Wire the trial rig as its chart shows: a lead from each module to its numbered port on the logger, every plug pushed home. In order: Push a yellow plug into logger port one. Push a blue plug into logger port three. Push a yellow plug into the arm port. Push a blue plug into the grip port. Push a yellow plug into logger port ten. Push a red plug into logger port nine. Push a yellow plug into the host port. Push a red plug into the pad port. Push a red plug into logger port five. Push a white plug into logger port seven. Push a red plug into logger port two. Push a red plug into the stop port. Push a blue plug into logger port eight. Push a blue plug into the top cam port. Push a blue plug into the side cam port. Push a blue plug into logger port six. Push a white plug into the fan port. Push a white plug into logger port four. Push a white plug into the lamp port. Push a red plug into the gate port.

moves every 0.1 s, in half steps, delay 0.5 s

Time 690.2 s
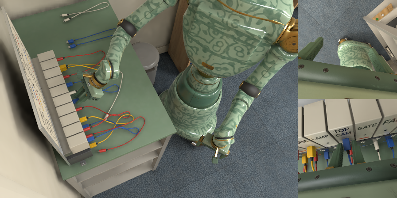C563 R443767378435570470459501591022e495749461 L595815338500600500414499551110e636769398

R487498586
R484500605
R482500614
R482500616
R482502616500500500500
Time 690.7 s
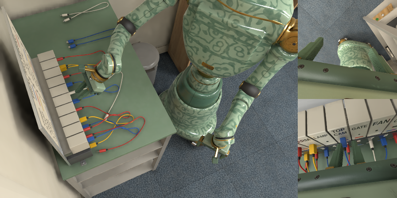C563 R445762384435570470459501591022e493749469 L595815338499600500414499551110e636769398

R482504616
R482510616
R482514614500498500500
R482522611
R483530609
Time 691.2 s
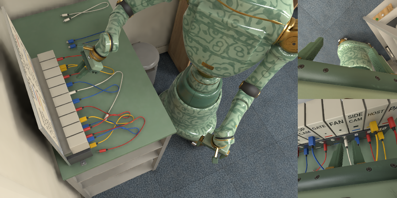C563 R441762412435570470459501591022e492743499 L595815338499600500414499551110e636769398

R484544605
R485558598
R485568592
R487570589
R489566580
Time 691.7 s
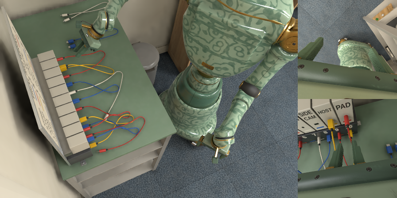C563 R436766440436570468457502590022e504736525 L595815338499600500414499551110e636769398

R493556567
R495532540
R500512516501500498500
hold
hold
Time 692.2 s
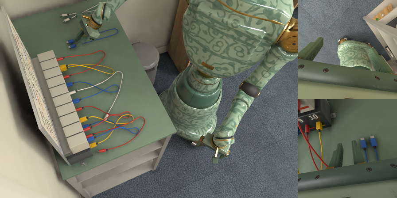C563 R432782464436569468457502590022e518736534 L595815338499600500414499551110e636769398

R500498500
hold
R493506496
R478522492500502503500
R471530488
